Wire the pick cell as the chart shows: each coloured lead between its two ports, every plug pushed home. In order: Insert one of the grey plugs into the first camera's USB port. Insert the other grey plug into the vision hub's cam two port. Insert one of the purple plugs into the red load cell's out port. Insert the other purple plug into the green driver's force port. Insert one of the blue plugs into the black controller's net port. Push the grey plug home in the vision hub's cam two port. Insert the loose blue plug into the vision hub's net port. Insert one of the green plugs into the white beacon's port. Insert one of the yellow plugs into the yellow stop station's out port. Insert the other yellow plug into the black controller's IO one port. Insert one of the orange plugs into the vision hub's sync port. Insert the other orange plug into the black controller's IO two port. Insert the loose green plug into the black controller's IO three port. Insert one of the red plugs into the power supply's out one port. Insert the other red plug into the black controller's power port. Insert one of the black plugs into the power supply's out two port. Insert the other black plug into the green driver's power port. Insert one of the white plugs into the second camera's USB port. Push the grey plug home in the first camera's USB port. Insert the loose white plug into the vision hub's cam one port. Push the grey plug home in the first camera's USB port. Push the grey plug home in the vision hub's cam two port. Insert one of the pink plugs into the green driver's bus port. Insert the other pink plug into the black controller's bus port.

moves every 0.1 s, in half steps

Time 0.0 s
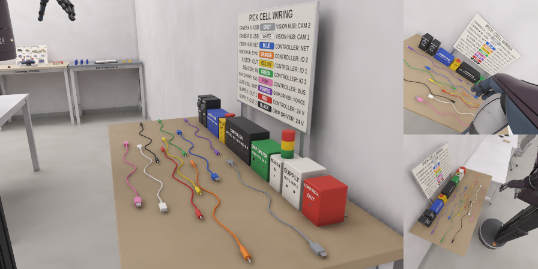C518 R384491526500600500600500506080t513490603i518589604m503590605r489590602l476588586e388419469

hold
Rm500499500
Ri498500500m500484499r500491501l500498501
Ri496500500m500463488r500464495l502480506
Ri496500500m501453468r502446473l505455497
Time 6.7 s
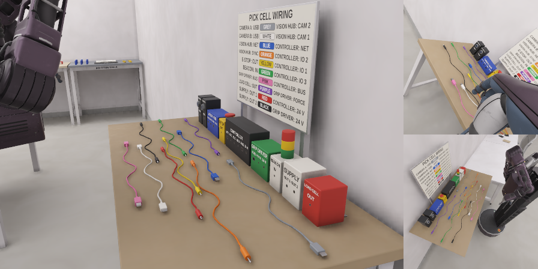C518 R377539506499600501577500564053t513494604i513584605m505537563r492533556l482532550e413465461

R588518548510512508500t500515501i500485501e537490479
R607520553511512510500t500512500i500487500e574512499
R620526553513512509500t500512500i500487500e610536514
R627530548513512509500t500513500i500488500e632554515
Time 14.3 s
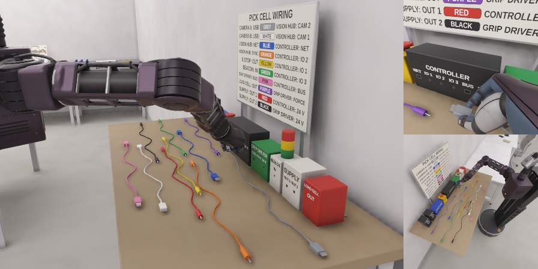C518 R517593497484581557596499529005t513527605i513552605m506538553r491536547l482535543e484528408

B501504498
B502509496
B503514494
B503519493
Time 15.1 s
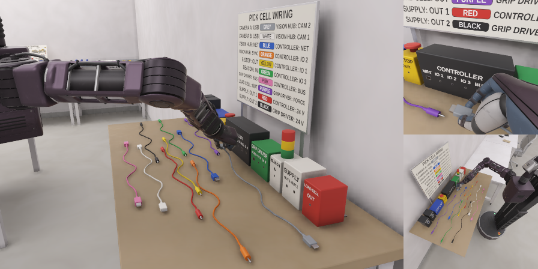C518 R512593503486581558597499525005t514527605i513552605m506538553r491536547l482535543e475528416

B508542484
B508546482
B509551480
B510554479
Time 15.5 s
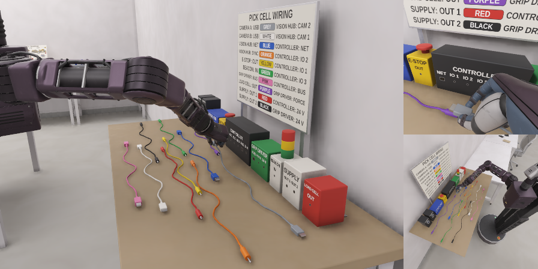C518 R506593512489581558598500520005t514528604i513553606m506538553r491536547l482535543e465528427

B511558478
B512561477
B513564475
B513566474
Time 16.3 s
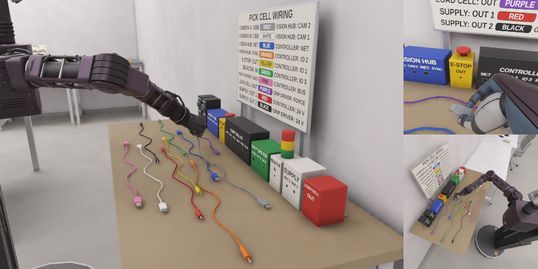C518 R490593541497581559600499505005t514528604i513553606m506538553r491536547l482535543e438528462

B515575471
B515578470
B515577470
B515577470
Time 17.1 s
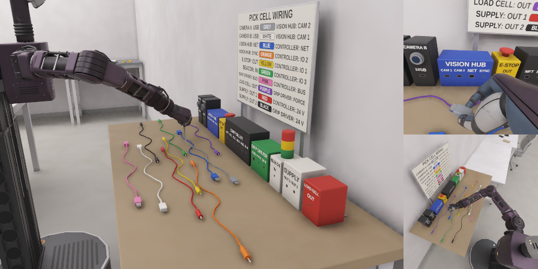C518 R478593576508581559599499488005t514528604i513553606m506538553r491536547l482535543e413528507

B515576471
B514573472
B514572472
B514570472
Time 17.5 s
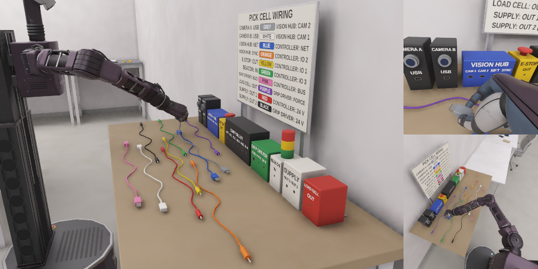C518 R474593593512581558598499480005t514528604i513553606m506538553r491536547l482535543e403528530

Rt501508498i501490497 B513567474
B512565475
B512561477
B511558477
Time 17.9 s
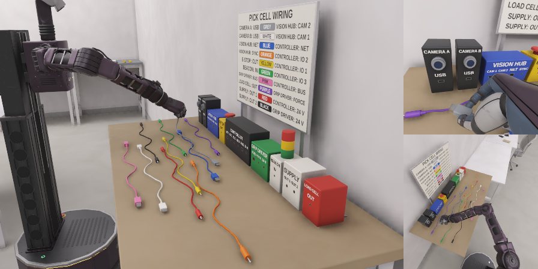C518 R472593609516581557596499473005t515527605i513552605m506538553r491536547l482535543e397528551

B510555478
B509550480
B509546482
B508543483
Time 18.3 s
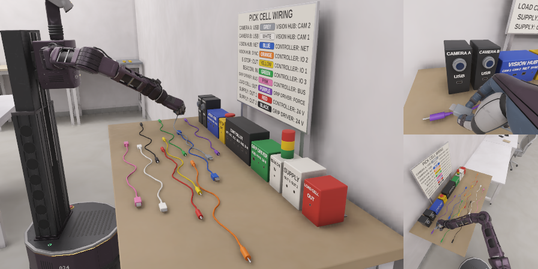C518 R471593621520581556595499467005t515527605i513552605m506538553r491536547l482535543e393528568

B507539485
B507535487
B506530489
B505525490
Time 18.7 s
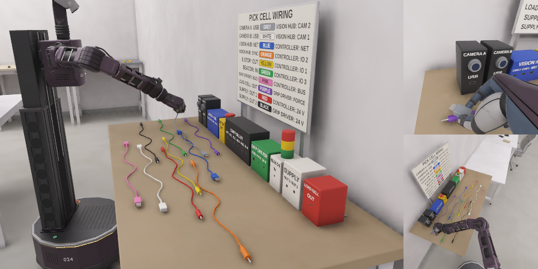C518 R471593630522581555593499464005t515527605i513552605m506538553r491536547l482535543e391528580

B503520492
B502515494
B502510496
B501506498
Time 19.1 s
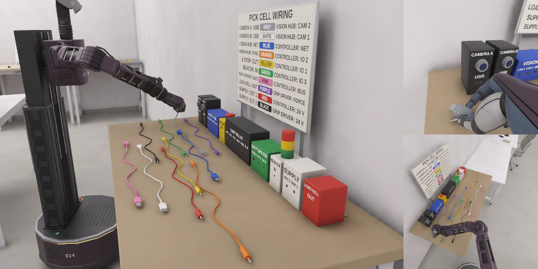C518 R471593634523581555592499462005t515527605i513552605m506538553r491536547l482535543e390528586

hold
hold
hold
hold
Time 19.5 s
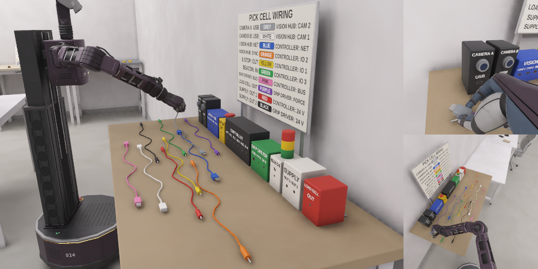C518 R471593634523581555592499462005t515527605i513552605m506538553r491536547l482535543e390528586

R497492499500514500500
R495486494499530503500
R493480485498548501500
R492480482500558500500
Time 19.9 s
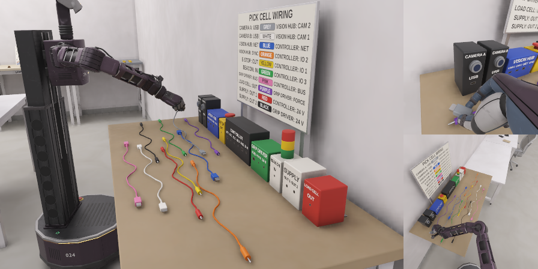C518 R471591633531581550585500447005t515527605i513552605m506538553r491536547l482535543e389529585

R492484482500564500500t500510497i502490497e511502510
R492494482500566500500t500512497i502488496e524502524
R494502483499566498500t500513496i502486495
R494510483500564500500t501515495i503484494
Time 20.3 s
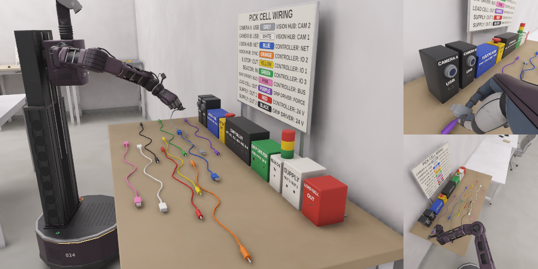C518 R470590628549581533556500417005t514528605i513552605m506538553r491536547l482535543e392530589

R496512486500554500500t501517494i503482493
R496510491498540501500t502519493i504481492
R496506495498524501500t501516494i502483493
Rt501510497i500489496
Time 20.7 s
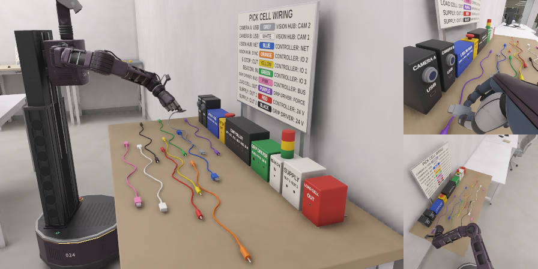C518 R470592625556581518530500405004t513528605i517552605m506538553r491536547l482535543e396533594

Rt502508498i497491497
Rt503509497
Ri501492497
R507502501
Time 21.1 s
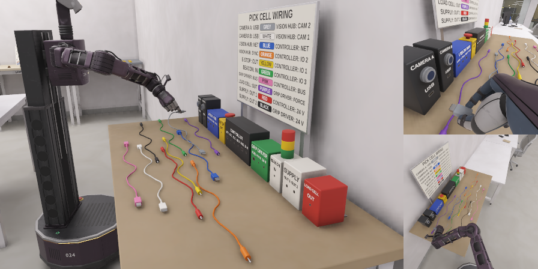C518 R470592625556581517529500404005t515527605i513552605m506538553r491536547l482535543e397533594

R519506498498502501500
R535512495499504503500e517502523
R547514492498504505500e524502533
R550514493498504505500t499508498i501491498
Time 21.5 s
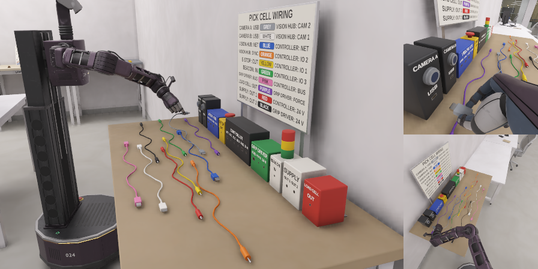C518 R476594624555582516528500404005t515527604i513552605m506538553r491536547l482535543e400534598

R539512494498504505500t500510497i502489497
R524508496t500512496i502487496
Rt501514495i503485495
Rt500508498i501491498
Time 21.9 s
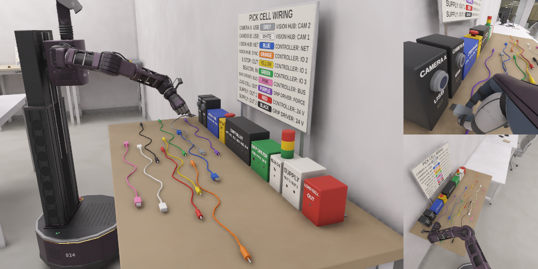C518 R482596623553584514526500403005t515528604i513552605m506538553r491536547l482535543e402535602

Ri501491497
hold
hold
R506498504498498501500
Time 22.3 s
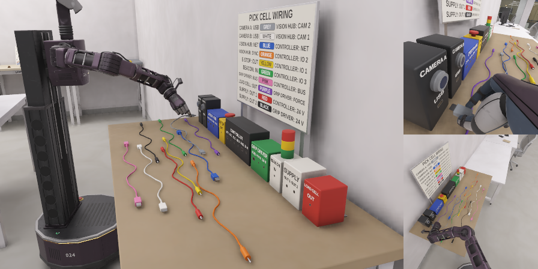C518 R482596623553584514526500403005t514527605i513552605m506538553r491536547l482535543e402535602

R513498505499496503500
R519498507499496503500
R519498507499496503500
R514498507
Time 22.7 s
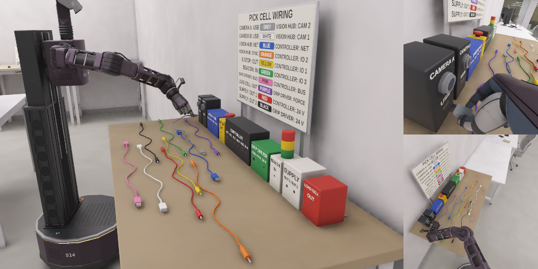C518 R485596624551585515528500404005t514527605i513552605m506538553r491536547l482535543e404536605

R509498505
R506498504500500500500
R506498504
R506498504
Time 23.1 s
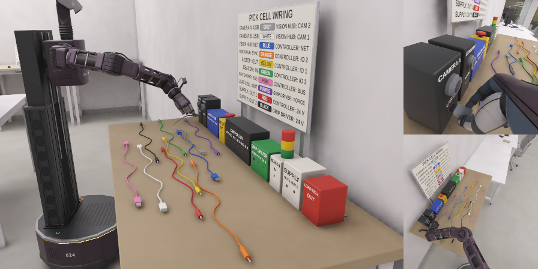C518 R487596624551585515529500404005t514527605i513552605m506538553r491536547l482535543e404536606

R506498504
Rt502512497i501490497
Rt503514496i502488496
R502500504t503515495i502486495
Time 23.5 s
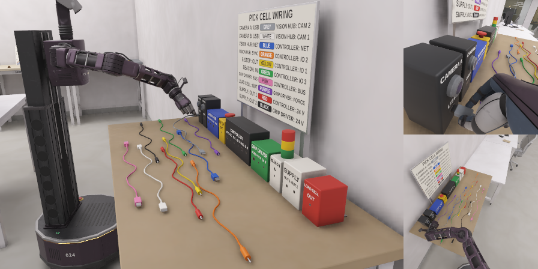C518 R487596624550585515529500404005t513527605i513552605m506538553r491536547l482535543e405536607

Rt504517494i503484494
Rt504518493i503482493
Rt504519493i504481493
R504500505t504524490i505476490
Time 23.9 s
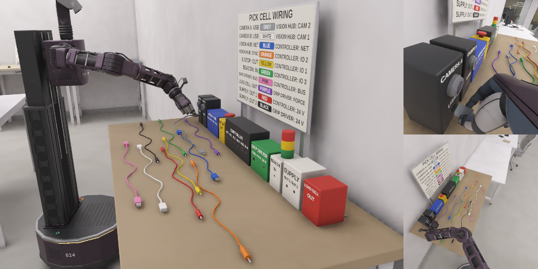C518 R487596624551585515529500404004t514528604i514552605m506538553r491536547l482535543e405536607

R507500506502504499500t504525489i504475488
R509502509503506501500i502474487
R509502509503508501500i505475488
R511502510504508500500
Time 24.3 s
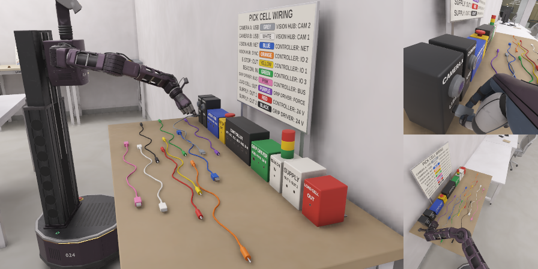C518 R488597625550585514525501403004t512529604i513552605m506538553r491536547l482535543e406537609

R512504512504508500500
R514502511503506501500t507525489
R517502512502504499500
R518502511
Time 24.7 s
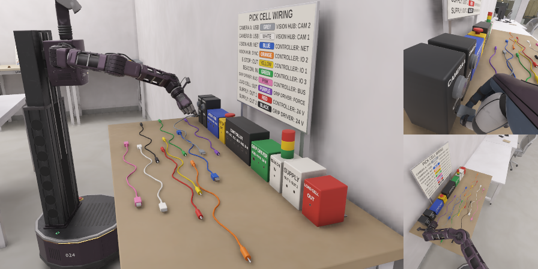C518 R490597625551585514521503402003t512529604i513552605m506538553r491536547l482535543e407538612

R516504510
R510500508500500500500
Rt508524489
R510500508
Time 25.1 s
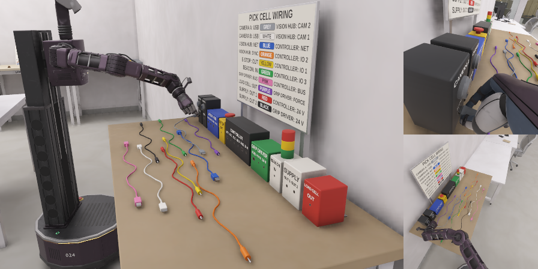C518 R490597626551585513520503402003t511529604i513552605m506538553r491536547l482535543e407538613

hold
hold
hold
R503500501497492499500
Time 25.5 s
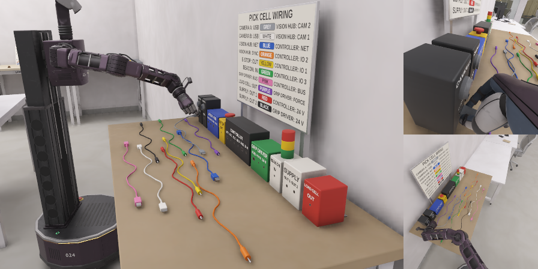C518 R491597626551585513520503402003t512529604i513552605m506538553r491536547l482535543e407538614

R499498498497486497500t507519493i504480492
R497498497497488497500t502507498i501493498e494488481
Rt499499500i499501500
Rt499497500i496503500
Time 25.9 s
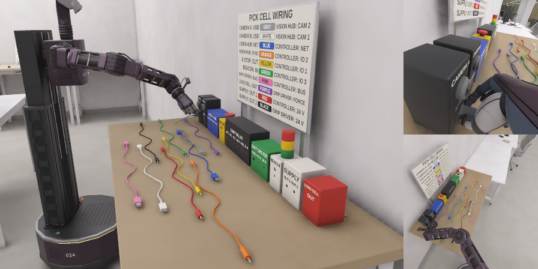C518 R490597625551585515526501404005t513528604i515553606m506538553r491536547l482535543e406537611

Rt499496500i498504500
hold
hold
R498498501t500498500i500499500m500499504r500500501l500500502
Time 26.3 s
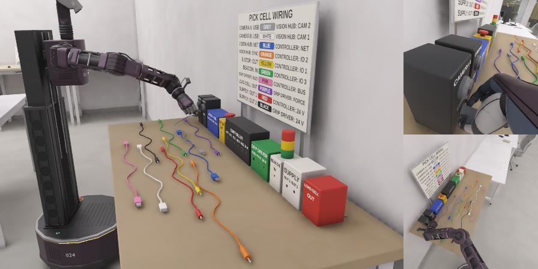C518 R491597625551585515526501404010t512524604i513557606m506538553r491536547l482535543e406537611

R496496502i500499500m500498506r500498505l500498504
R488486499t501498500m500499507r500499504l500499503
R475474494m500500502r501498504l501498504
R462458489m500500502r501498503l501499503
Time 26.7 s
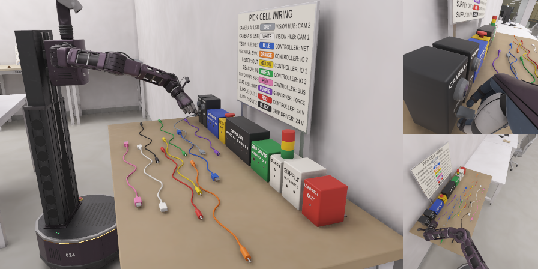C518 R489595625551585515526501404011t513522604i513557606m506536559r491534551l481534547e405535608

R455450487m499500502
R460454489r500500502
R468466492m500500502l500500501
R481480497
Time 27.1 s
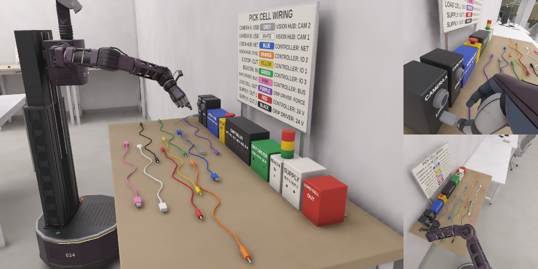C518 R482587622551585515526501404011t513522604i513557606m505536561r492533554l482533549e401530600

Rm500501502r500501501
hold
hold
B500499500
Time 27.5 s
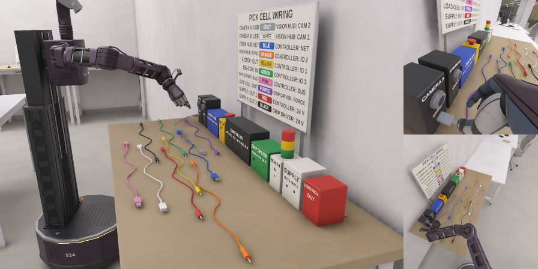C518 R481586622551585515526501403012t513522604i513557606m505537563r492534555l482533550e401529599

B499495502
B498488504
B497481506
B497475508
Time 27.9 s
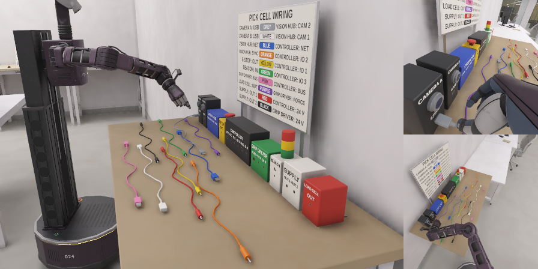C518 R481586620551585515527501404012t513522604i513557606m505537563r492534555l482533550e401529596

B496469510
B495463512
B494458513
B494453515
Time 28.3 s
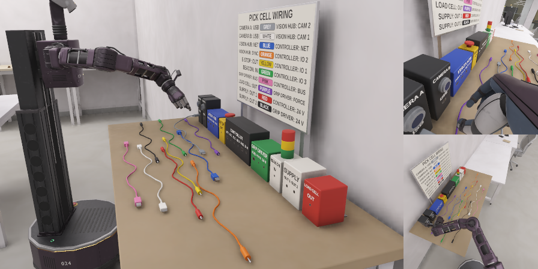C518 R481586611550585517530501405012t513522604i513557606m505537563r492534555l482533550e402530584

B493448516
B492444518
B492440519
B492437521
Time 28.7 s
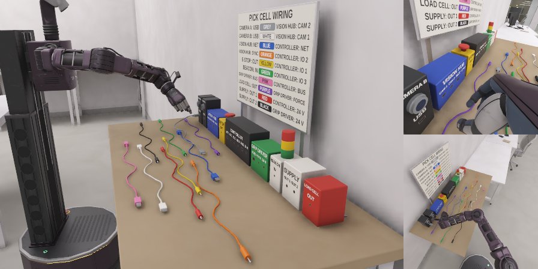C518 R482586596549585519535501406012t513522604i513557606m505537563r492534555l482533550e405530566

B492434521
B491433522
B491430522
B491431522
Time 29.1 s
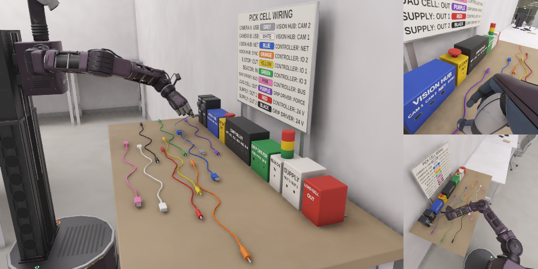C518 R485586579548585522541501409012t513522604i513557606m505537563r492534555l482533550e409530544

B491430522
B491432522
B491433522
B492435521
